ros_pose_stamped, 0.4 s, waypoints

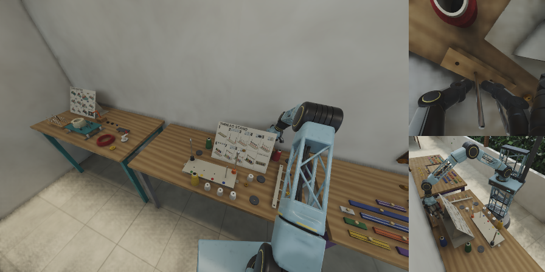R 888 -287 61, 21 13 -97, -20 98 8, 15, tips 0 -20 175, 30 121 160, 0 18 178, -30 123 159. Base. Camera 25 206 828, 77 3 -64, 3 -100 0
pose: {position: {x: 0.8881, y: -0.2874, z: 0.0606}, orientation: {x: -0.095, y: 0.988, z: 0.053, w: 0.112}}
gripper: {position: 0.0152}
thumb: {thumb_x: 0.0000, thumb_y: -0.0204, thumb_z: 0.1755}
index: {index_x: 0.0303, index_y: 0.1210, index_z: 0.1603}
middle: {middle_x: 0.0000, middle_y: 0.0181, middle_z: 0.1779}
ring: {ring_x: -0.0303, ring_y: 0.1226, ring_z: 0.1590}
base: {forward: 0.0000, left: 0.0000, turn_left: 0.000}

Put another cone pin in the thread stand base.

pose: {position: {x: 0.8880, y: -0.2874, z: 0.0605}, orientation: {x: -0.095, y: 0.988, z: 0.053, w: 0.112}}
gripper: {position: 0.0135}
thumb: {thumb_x: 0.0000, thumb_y: -0.0187, thumb_z: 0.1755}
index: {index_x: 0.0303, index_y: 0.1247, index_z: 0.1567}
middle: {middle_x: 0.0000, middle_y: 0.0165, middle_z: 0.1779}
ring: {ring_x: -0.0303, ring_y: 0.1245, ring_z: 0.1570}
